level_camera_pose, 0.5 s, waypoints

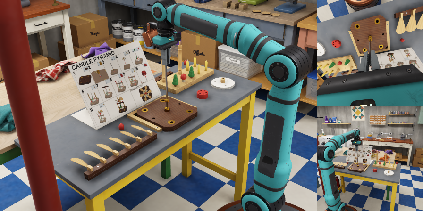R 14 636 1539, 0 100 0, -68 0 -73, 7. Base. Camera 904, -1 48 88, 100 3 0
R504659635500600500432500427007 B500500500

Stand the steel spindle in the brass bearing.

R504666635500600500432500427000
